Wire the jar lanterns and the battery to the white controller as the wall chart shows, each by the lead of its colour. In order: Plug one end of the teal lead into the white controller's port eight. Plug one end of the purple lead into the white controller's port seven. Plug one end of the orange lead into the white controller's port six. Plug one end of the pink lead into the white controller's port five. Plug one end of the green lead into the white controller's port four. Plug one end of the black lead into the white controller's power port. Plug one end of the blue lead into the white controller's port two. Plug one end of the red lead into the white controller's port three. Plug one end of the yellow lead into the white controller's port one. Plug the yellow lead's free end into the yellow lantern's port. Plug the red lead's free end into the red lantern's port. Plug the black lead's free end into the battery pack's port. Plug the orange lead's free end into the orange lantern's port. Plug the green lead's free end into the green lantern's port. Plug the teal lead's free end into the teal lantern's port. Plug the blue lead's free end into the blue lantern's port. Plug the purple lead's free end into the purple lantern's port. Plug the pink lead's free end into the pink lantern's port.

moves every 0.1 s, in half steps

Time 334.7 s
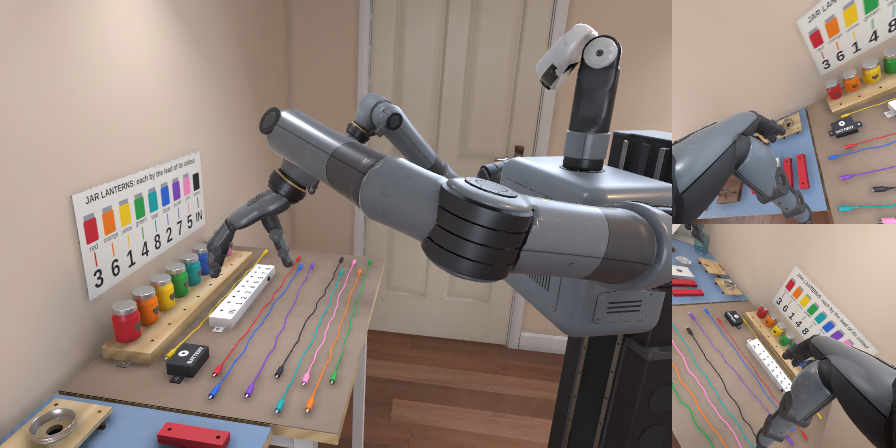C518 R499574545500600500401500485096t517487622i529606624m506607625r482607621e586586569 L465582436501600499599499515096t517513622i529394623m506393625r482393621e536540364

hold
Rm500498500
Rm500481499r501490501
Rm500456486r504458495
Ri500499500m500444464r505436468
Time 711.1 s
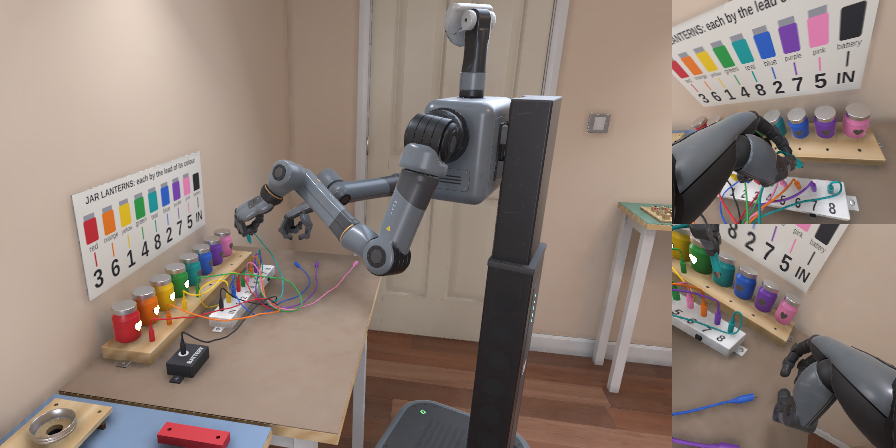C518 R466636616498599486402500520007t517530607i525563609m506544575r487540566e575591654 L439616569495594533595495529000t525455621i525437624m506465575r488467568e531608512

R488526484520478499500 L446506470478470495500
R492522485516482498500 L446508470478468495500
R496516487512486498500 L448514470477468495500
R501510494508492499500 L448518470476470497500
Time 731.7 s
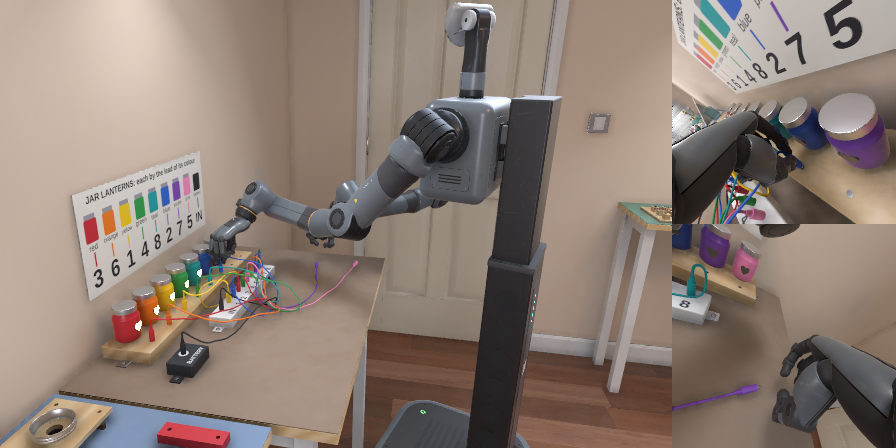C518 R488641614500600500427500568008t517529608i525563609m506544575r487540567e585601643 L418638572494599491571511569000t525456621i525438623m506465575r488467568e508594535

L501508496e494500487
L502512498e495500491
L502514498
L502516500
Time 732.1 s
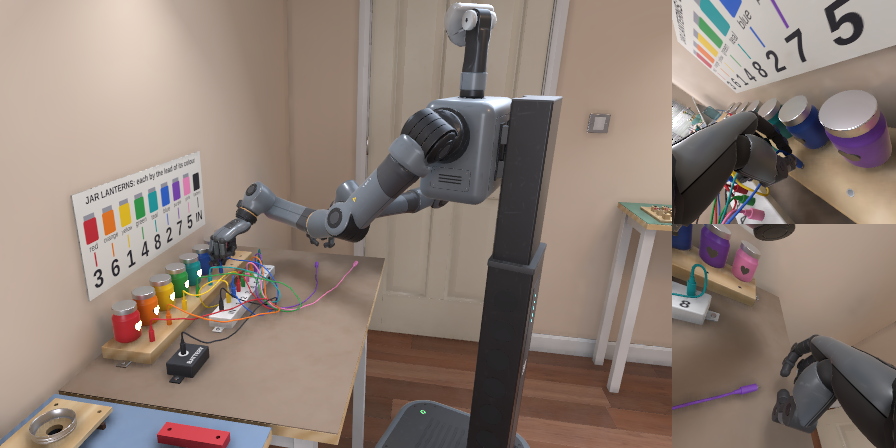C518 R488641614500600500427500568008t517529608i525563609m506544575r487540567e585601643 L418639571493599492571511569000t525455621i525437623m506465575r488467568e507594533

L502516500t500493498
hold
hold
L500514498498500498500
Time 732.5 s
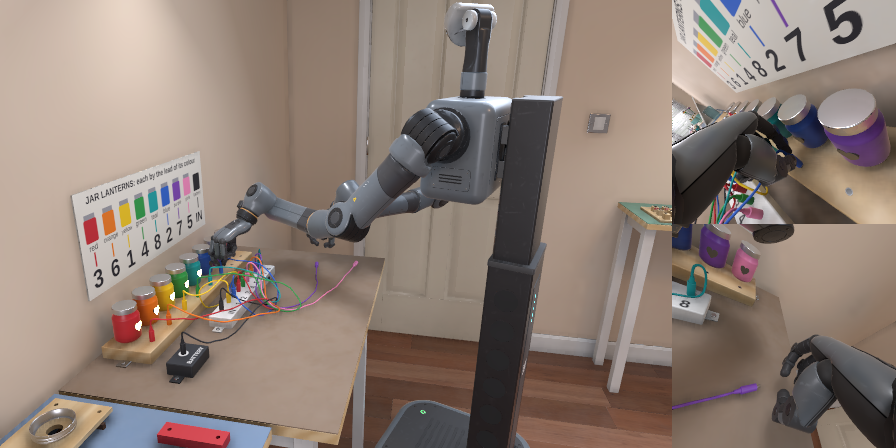C518 R488641614500600500427500568008t517529608i525563609m506544575r487540567e585601643 L418640572493599492571511569000t525455621i525437623m506465575r488467568e507594533

L500516500
L500520500t500494498
L500524498
L500528498
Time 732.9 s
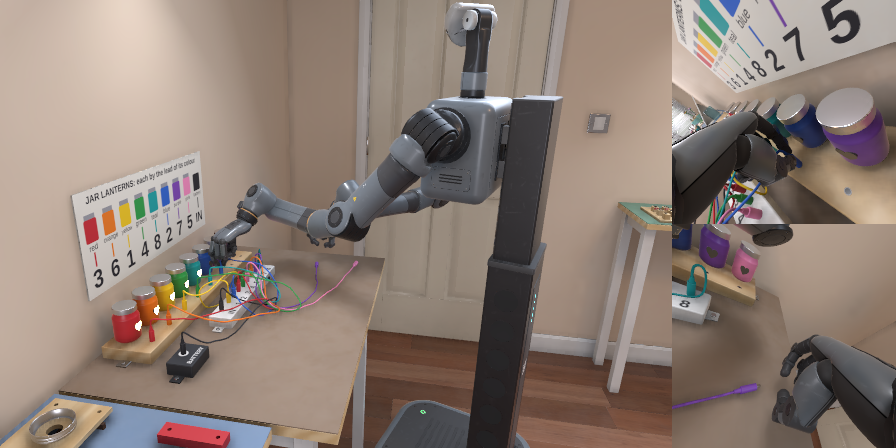C518 R488641614500600500427500568008t517529608i525563609m506544575r487540567e585601643 L418641572493599491571512569000t524455621i525437623m506465575r488467568e507594534

L500526498
hold
L501522496
L501512496
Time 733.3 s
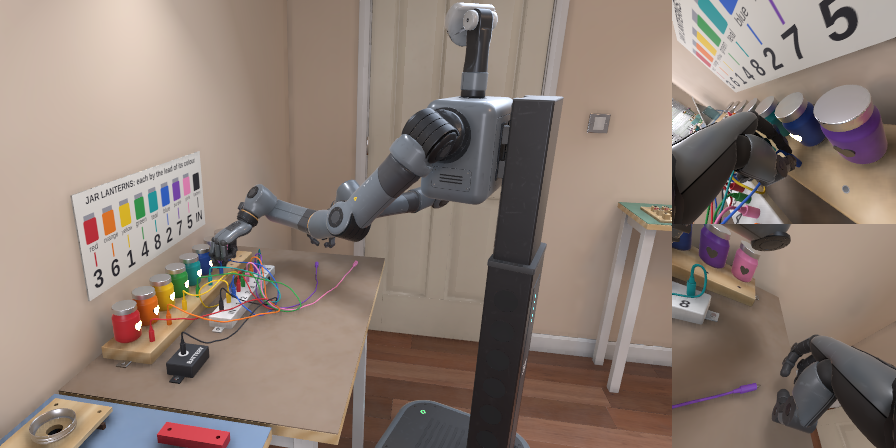C518 R488641614500600500427500569008t517529608i525563609m506544575r487540567e585601643 L418641572492599491571512569000t524455621i525437623m506465575r488467568e507594534

L501504496
L499504496
L501504496
hold
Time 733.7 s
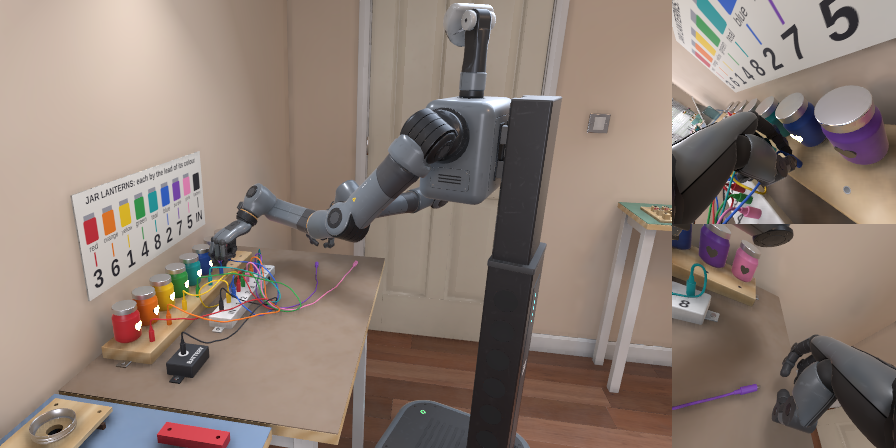C518 R488641615500600500427500569008t517529608i525563609m506544575r487540567e585602643 L418641572493599491571511569000t524456622i525438623m506465575r488467568e507594534

hold
Lt499509502i500497500
Lt502506501
Lt504506501
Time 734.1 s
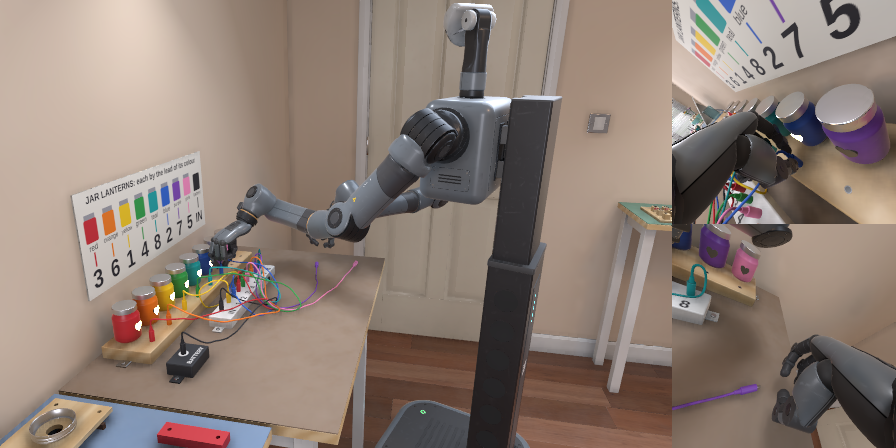C518 R488641614500600500427500568008t517529608i525563609m506544575r487540567e585602643 L418641572494599491571511569000t525461623i525435623m506465575r488467568e507594534

Lt504506500i500497500
Lt502506500i500497500
R500500500 Lt498507500i500498500
Lt496509501i500500501
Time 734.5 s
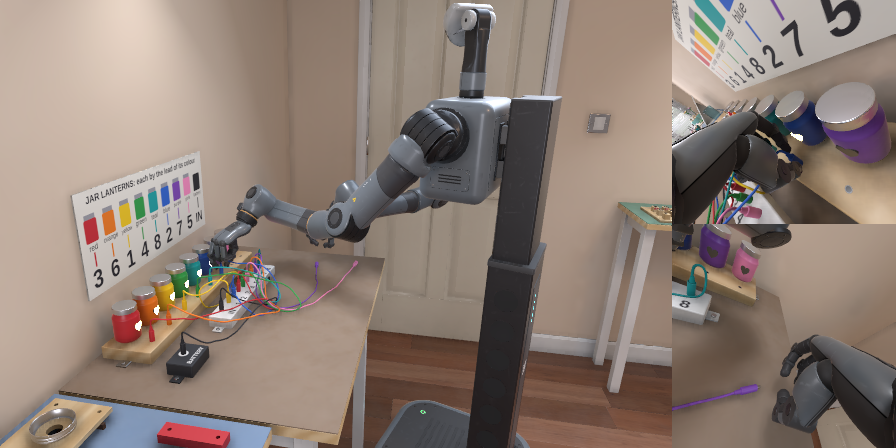C518 R488641614500600500427500568008t517529608i525563609m506544575r487540567e585602643 L418641571494599491571511569003t527468623i525433623m506465575r488467568e507594534

Li500502500
Li500502500
Li500501501
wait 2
R495514493500486500500 L500484500i500499500
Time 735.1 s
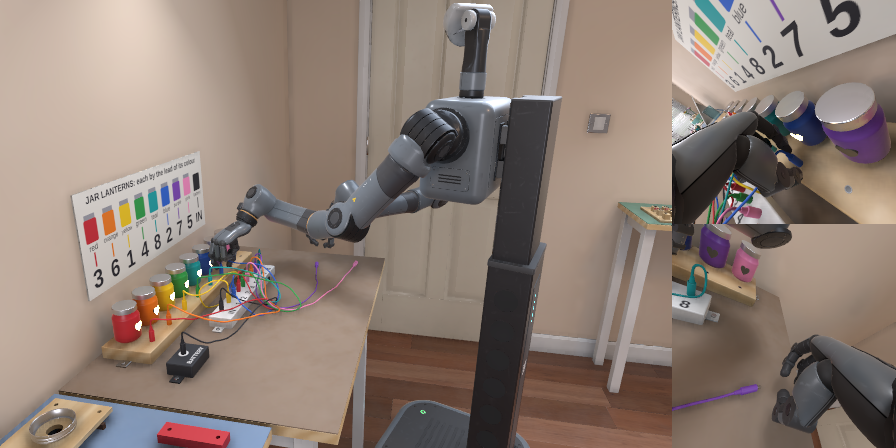C518 R488641614500600500427500568008t517529608i525563609m506544575r487540567e585602643 L418641572494599491571511569008t524474624i525434625m506465575r488467568e507594534

R490526488500474500500 L500464500
R488530486500470500500e499490520 L500446500
R488532486500470500500 L500436500
R490532486500470502500 L500438500
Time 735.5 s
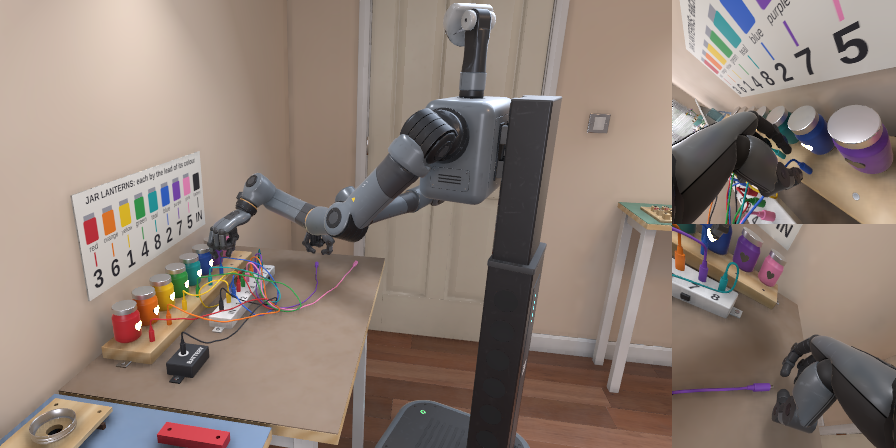C518 R485647611500600500415500552008t517529608i525563609m506544575r487540567e584600646 L418631572493599491571511569008t524474624i525433625m506465575r488467568e506594533

R491530491498472502500 L500448500
R497526493498478500500 L500470498
R498520498500484500500
R500518500500490500500
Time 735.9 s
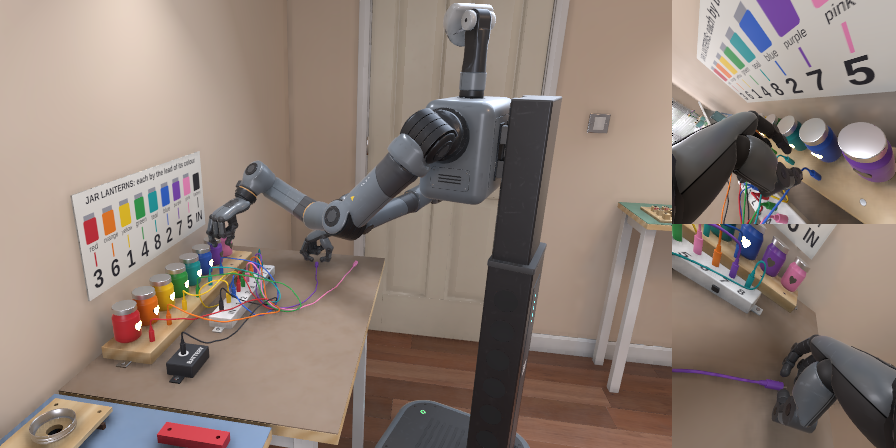C518 R484653610500600500407500537008t517529608i525563609m506544575r487540567e585599648 L418624572494599491571511569008t524474624i525433625m506465575r488467568e505593533

R500516500
R500514498
R500510498
R500508500
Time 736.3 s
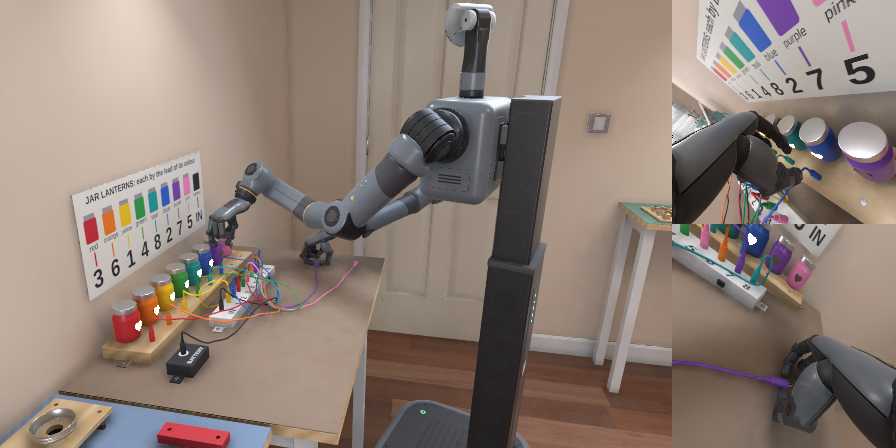C518 R484656610500600500406500535008t517529608i525563609m506544575r487540567e585599648 L418624571494599491571511569008t524474624i525433625m506465575r488467568e505593533

R500506500
R502506500
hold
hold
Rt500504500i500495500
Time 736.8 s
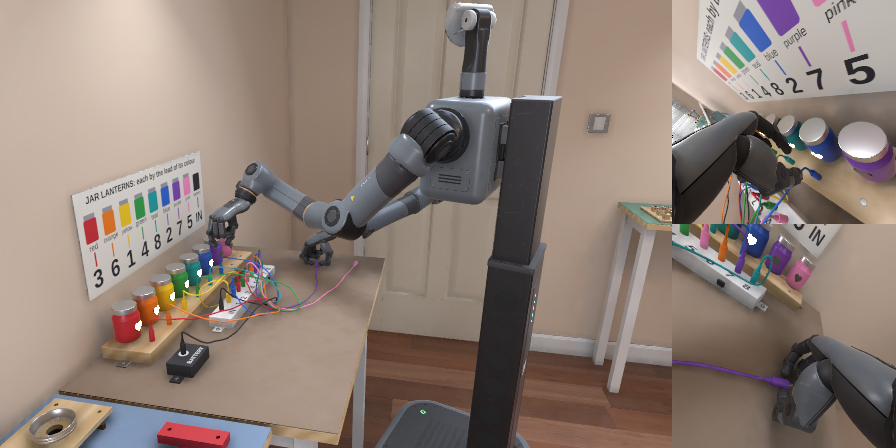C518 R484656610500600500406500535008t517529607i525563609m506544575r487540567e585599648 L418624571494599491571511569008t524474624i525433625m506465575r488467568e505593533

R502504500
hold
Rt500502501i500496501
Rt500502501i500496501
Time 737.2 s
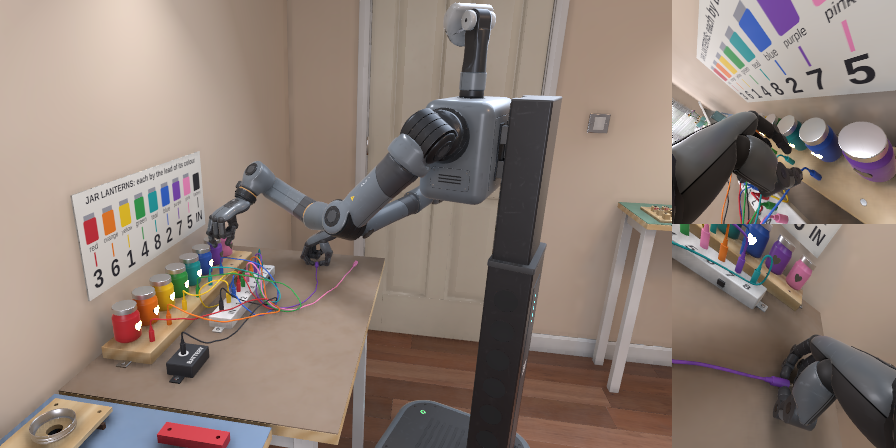C518 R484656610500600500406500535002t517533607i525558608m506544575r487540567e585599648 L418624571494599491571511569008t524474624i525433625m506465575r488467568e505593533

Rt500498500i500501500
Rt500500499i500499499m500500499r500500499
Rt501502498i500497497m500500497r500500497
Ri500497499
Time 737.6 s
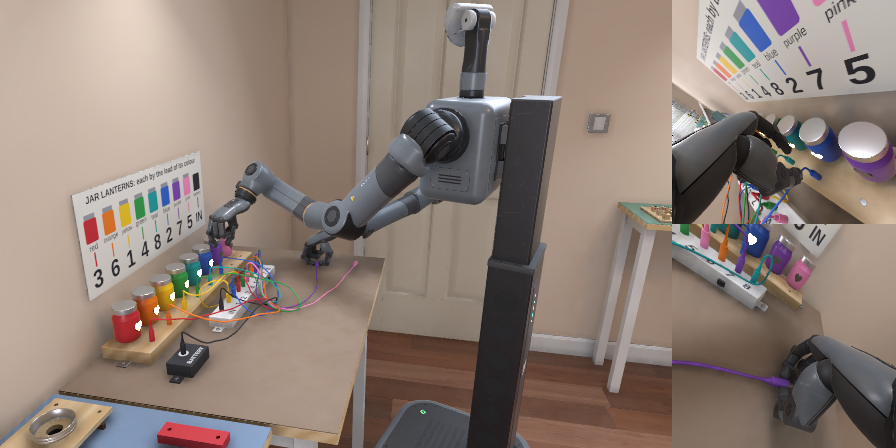C518 R484656610500600500406500535001t517532607i525557608m506544574r487540566e585599648 L418624571494599491571511569008t524474624i525433625m506465575r488467568e505593533

Rt501504499i500496499m500500497r500500497
R500502500m500500497r500500497
Rm500500497r500500497
R500500500t501505499i500496499m500500497r500500497 L504498503502502500500
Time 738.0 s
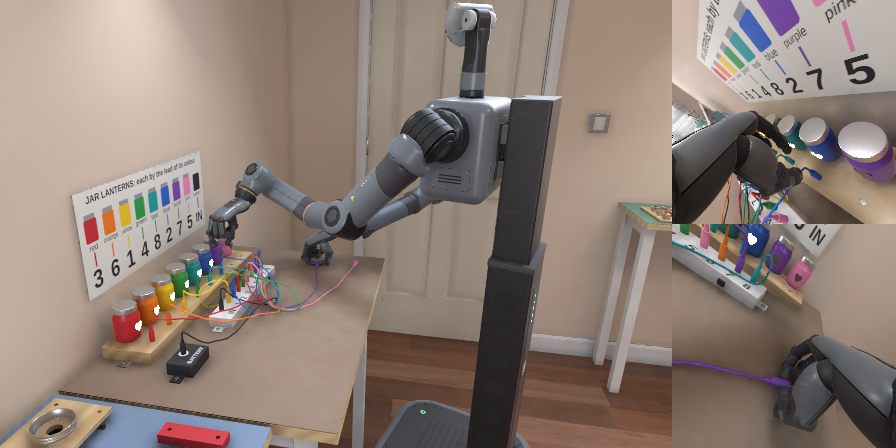C518 R484656610500600500406500535000t518533607i525556608m506544570r487540562e585599648 L418624571494599491571511569008t524474624i525433625m506465575r488467568e505593533

R500486500t501507498i500494498m500500497r500500497 L517494506508512501500
R500468500i500494497m500500497 L535488509516524502500
R502446500t501508497i500493496m500500497r500501497e498490516 L545484510520530503500
R504434503496502501500i499493496m500500497e497488520 L547482513520530503500
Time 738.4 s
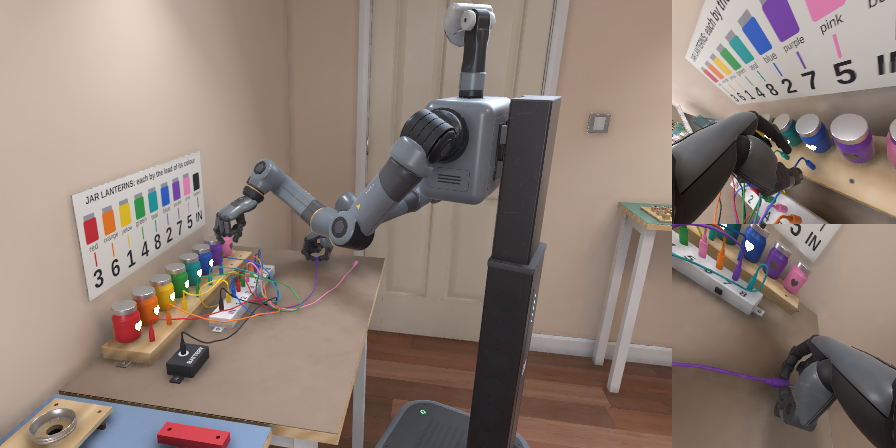C518 R484650610500600500406500535000t517534607i525556608m506544567r487541559e585598649 L424622574492600502581506559008t524474624i525433625m506465575r488467568e511598526

R501440504487510504500 L546484515520530501500e536526457
R499456506477518507500m500501498r500501499 L544488514520530501500e536522457
R501466504473520506500 L544488514520530501500
R501466504473520506500 L546488515520530501500
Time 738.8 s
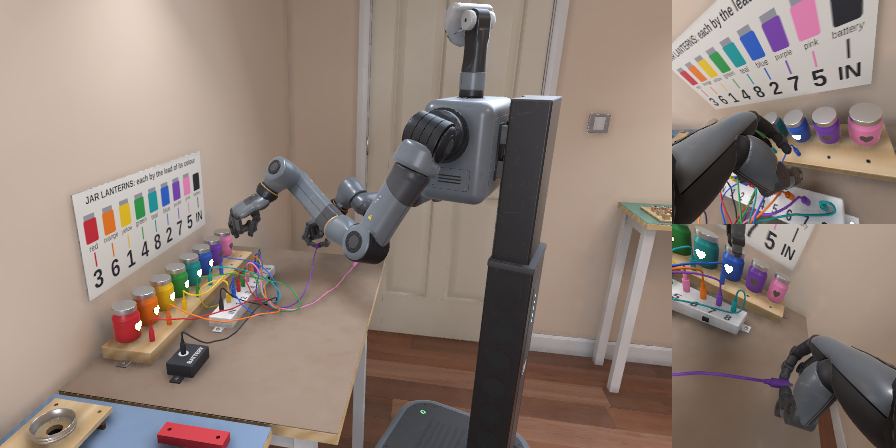C518 R484639610495599485411502545000t517534607i525556608m506545564r487542557e588598651 L434619578493598519592499539008t524474624i525433625m506465575r488467568e520604518

R502466502473522508500 L546488515522532501500
R500466500473522508500 L546490515522532501500
R497468495473520508500 L544490514520530503500
R495472491473520508500 L544492516520530503500
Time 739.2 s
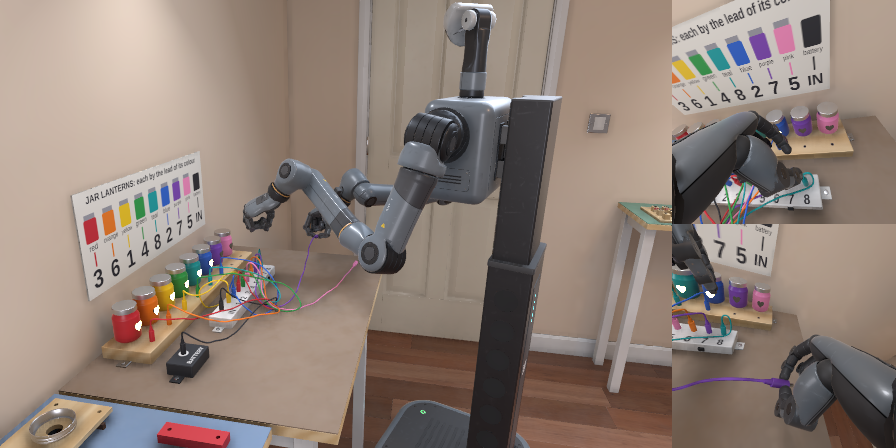C518 R483632610486593467418508557000t517534607i525556608m506545564r487542557e593601649 L444616581497594535598497517008t524474624i525433625m506465575r488467568e528607510

R492478485473522508500 L546494517522532501500
R489486478473522508500 L546494515522532501500
R486492474473520508500 L544494514520530501500
R484500473473520508500 L544496514520530501500
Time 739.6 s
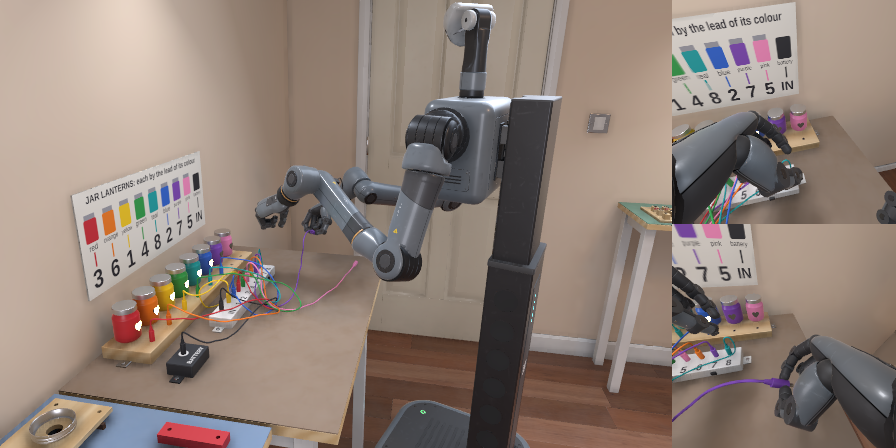C518 R481628605474583451427516567000t517534607i525556608m506545564r487542557e595605642 L455614586506587549600497493008t524474624i525433625m506465575r488467568e537608503

R486504474475520509500e507514467 L544498516520530501500e526498461
R487504476477518507500 L546500517522530501500
R491504480481514505500 L546502517522532501500
R493504489487510504500 L544504514520532501500
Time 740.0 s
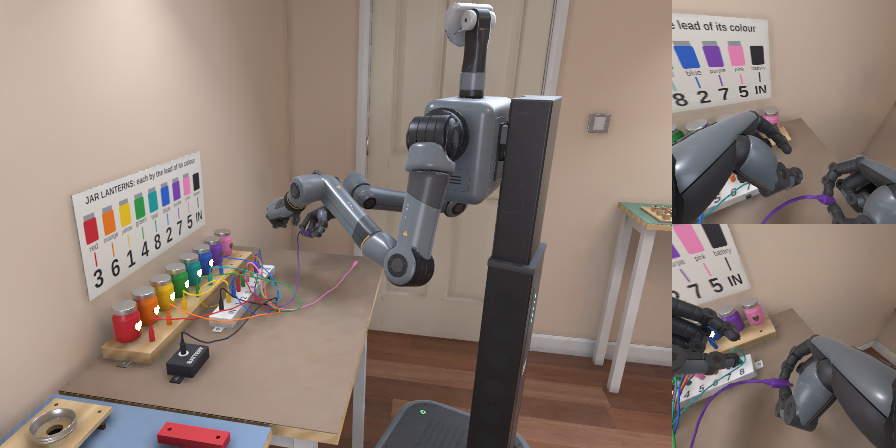C518 R478629600463573442436525572000t516534607i525555608m506545564r487542557e597607635 L465614590517579559596501470008t524474624i525433625m506465575r488467568e542608496

L541510512520528501500
L537514509518526501500
L531520506512518502500
L524528503508512501500
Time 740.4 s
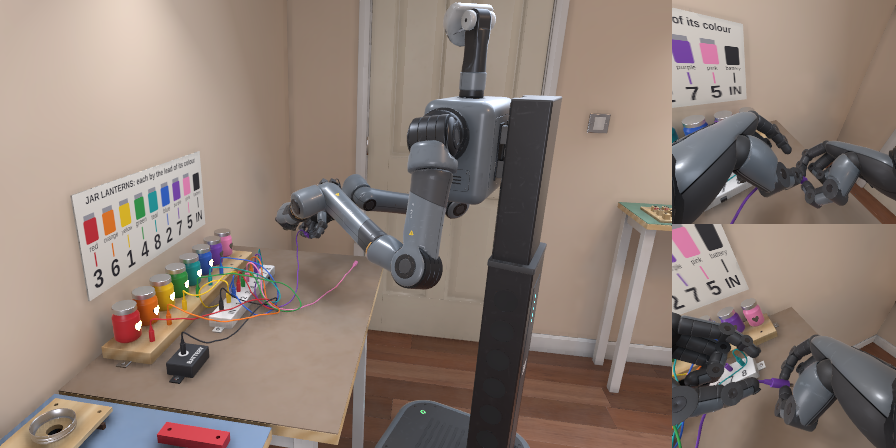C518 R477629599461571441437526573000t516534607i525555608m506545564r487542557e597608634 L473616592527572564589507454008t524474624i525433625m506465575r488467568e545606489

L514532498
L505530495
L499522494
L498510498
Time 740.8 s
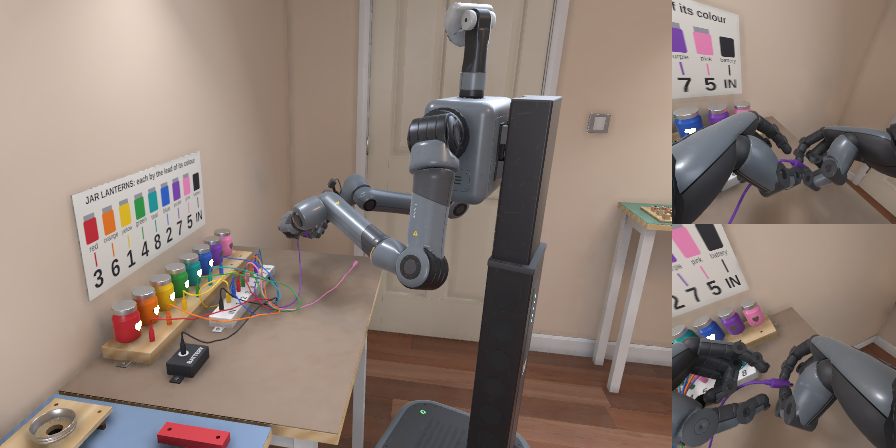C518 R477629599461571441437526573000t516534607i525555608m506545564r487542557e597608634 L475622591529570565587508452008t524474624i525433625m506465575r488467568e547605488

hold
L500500500
hold
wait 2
L504504503504498499500
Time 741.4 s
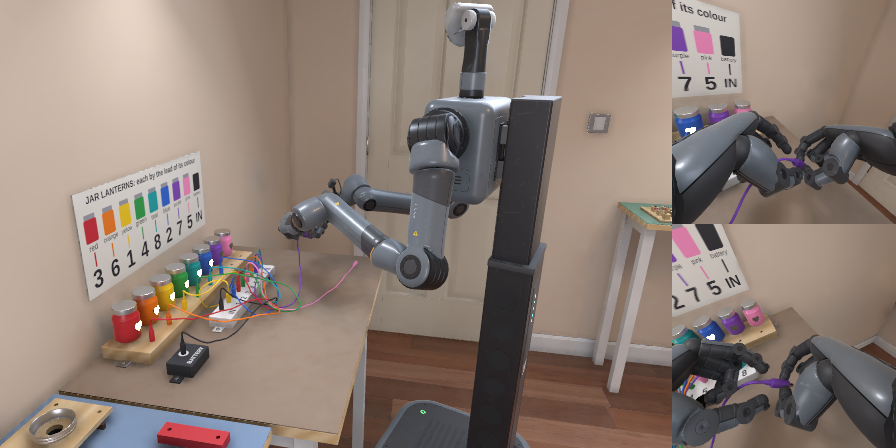C518 R477629599461571441437526573000t516534607i525555608m506545564r487542557e597608634 L475623591529571565587508452008t524474624i525433625m506465575r488467568e547605488

L507508507508496499500
L509508507508496501500
L507504507506496501500
L503502505504498501500
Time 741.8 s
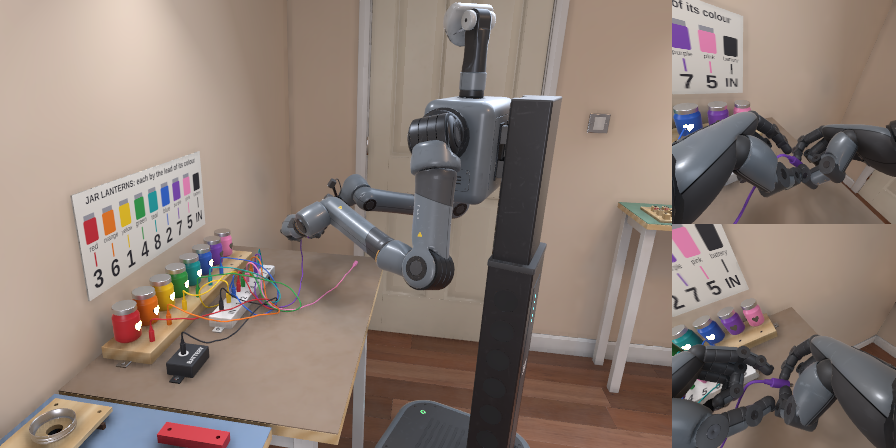C518 R477629599461571441437526573000t516534607i525555608m506545564r487542557e597608634 L476624592527567569589510455008t524474624i525433625m506465575r488467568e551606489

L502502502
hold
hold
R500498498 Lt500495500i500503500
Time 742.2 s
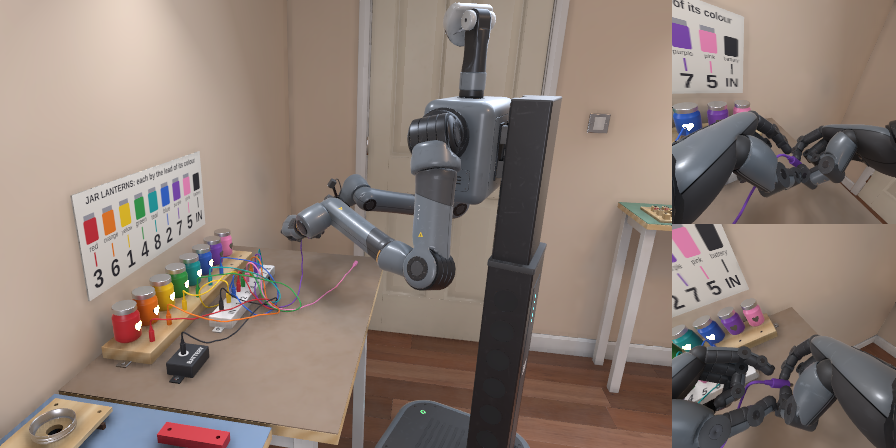C518 R477629599461571441437526573000t516535607i525556608m506545564r487542557e597608634 L476624593527567570589511455008t524473624i525433625m506465575r488467568e551606489

Lt500491499i500506498
hold
Lt500491498i499506498
Lt501491498i500506498
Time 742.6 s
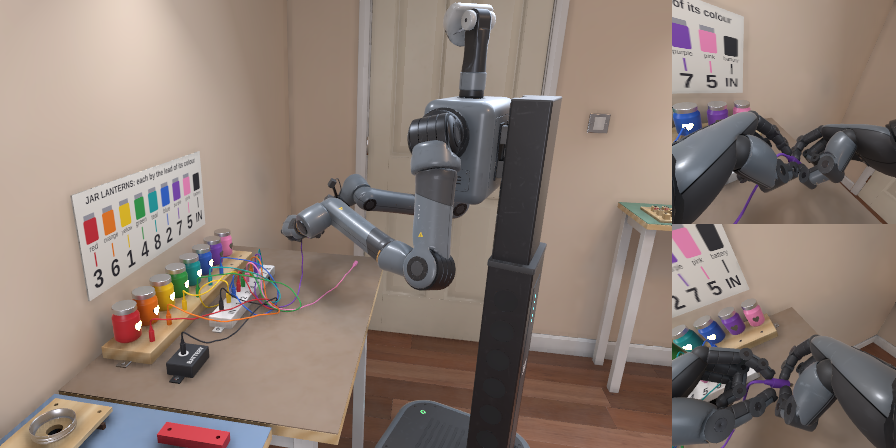C518 R477629599461571441437526573000t516534607i525556608m506545564r487542557e597608634 L476624593527567570589511455000t524465623i525439623m506465575r488467568e551606489

Lt501492498
Lt501493499i500506498
Lt501493499
Lt500492498
hold
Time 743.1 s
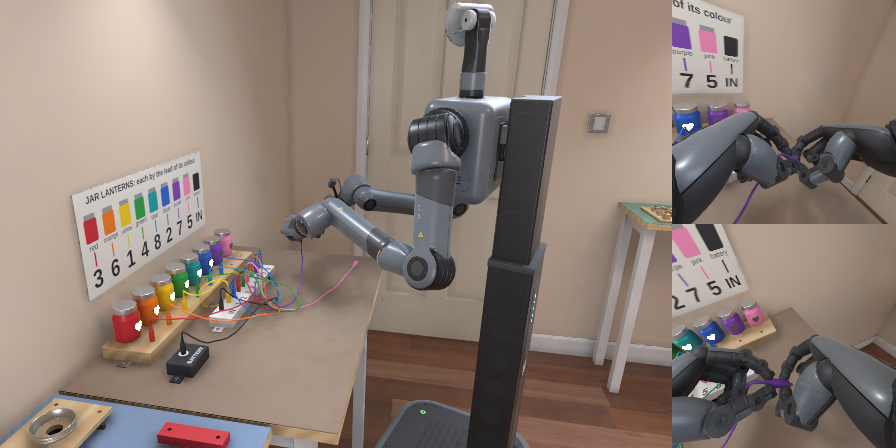C518 R477629599461571441437526573000t516535607i525556608m506545564r487542557e597608634 L476624593527567570589511455000t524460623i525440622m506465575r488467568e551606489

Rt503507497i499492496r500501500
hold
Rt503505498i500494497 Lt501493498
Rt501502499i500498499r500499500
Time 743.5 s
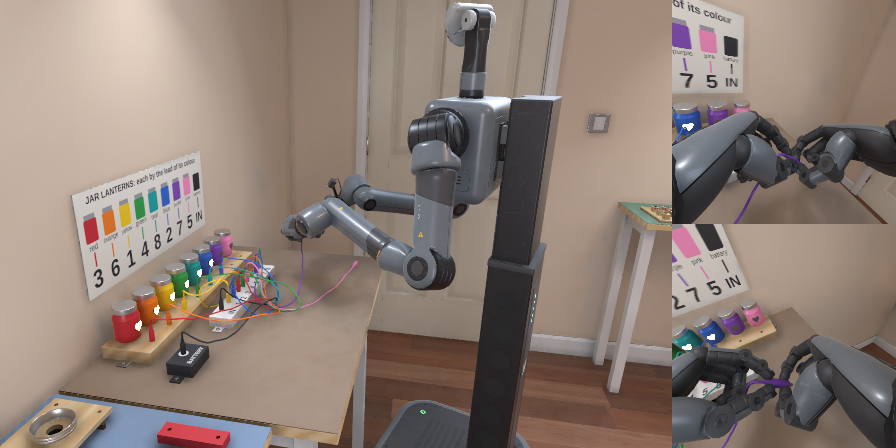C518 R477629599461571441437526573000t516534607i525555608m506545564r486543557e597608634 L476624593527567570589511455000t524460622i525440622m506465575r488467568e551606489

Rt500499500i500501500r500499500
Rt500499500i500501500
Rt500498500i500502500
Rt500497500i500502500
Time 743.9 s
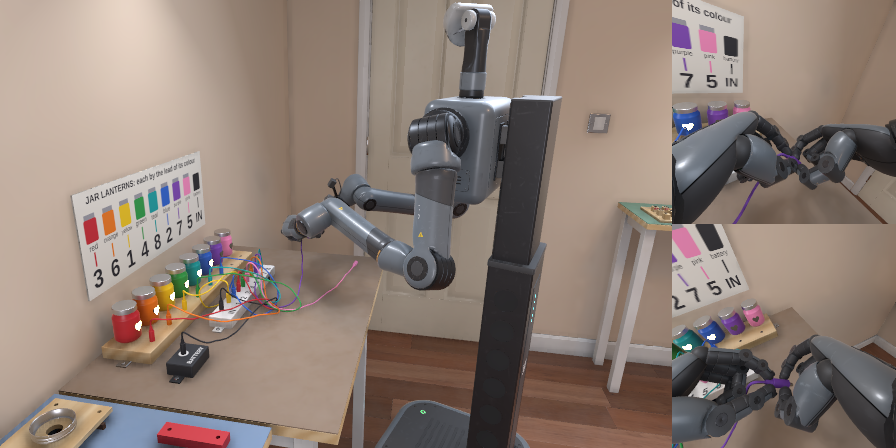C518 R477629599461571441437526573002t516533607i525558609m506545564r487542557e597608634 L476624593527567569589511455000t524460623i525440623m506465575r488467568e551606489

Rt500495500i500504499
Rt500497500
Rt500499500i500503499
Ri500501500
